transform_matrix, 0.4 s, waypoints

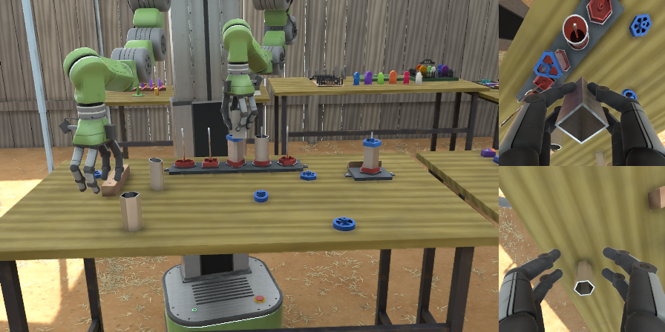R 601 -374 111, 0 0 -100, -83 55 0, 63, tips 18 -39 146, 18 40 147, -18 40 147, -18 -40 147. L 355 13 159, 0 0 -100, 89 46 0, 14, tips 19 15 146, 18 -16 146, -18 -15 146, -18 15 146. Base. Camera 1694 -292 478, -92 23 -31, 25 97 -2
right matrix: -0.550 -0.835 0.002 0.601 -0.835 0.550 0.002 -0.374 -0.003 0.000 -1.000 0.111; gripper: 0.063; thumb: 0.018 -0.039 0.146; index: 0.018 0.040 0.147; middle: -0.018 0.040 0.147; ring: -0.018 -0.040 0.147
left matrix: -0.462 0.887 0.002 0.355 0.887 0.462 -0.001 0.013 -0.002 0.001 -1.000 0.159; gripper: 0.014; thumb: 0.019 0.015 0.146; index: 0.018 -0.016 0.146; middle: -0.018 -0.015 0.146; ring: -0.018 0.015 0.146
base: 0.000 0.000 0.000

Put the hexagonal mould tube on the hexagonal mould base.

right matrix: -0.550 -0.835 0.003 0.601 -0.835 0.550 0.002 -0.374 -0.003 -0.001 -1.000 0.111; index: 0.018 0.041 0.147
left matrix: -0.463 0.886 0.002 0.355 0.886 0.463 -0.003 0.014 -0.004 0.000 -1.000 0.159; gripper: 0.000; thumb: 0.017 -0.005 0.136; index: 0.020 0.014 0.130; middle: -0.016 0.014 0.131; ring: -0.016 -0.014 0.130
base: -0.006 -0.023 0.119
